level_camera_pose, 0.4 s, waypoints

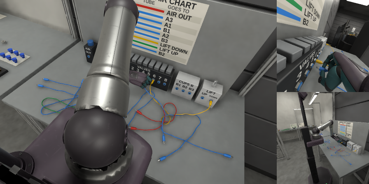R 90 651 623, 48 85 21, 84 -37 -39, 1, tips 17 34 106, 19 57 108, 7 45 63, -10 43 55, -22 42 51. Base. Camera 1584, 5 76 65, 100 -7 0
R522663406548585521584463461001t500500500i500500500m500500500r500500500l500500500 B500500500

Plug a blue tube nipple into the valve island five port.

R523663408550584521582462456000t501506497i501493496
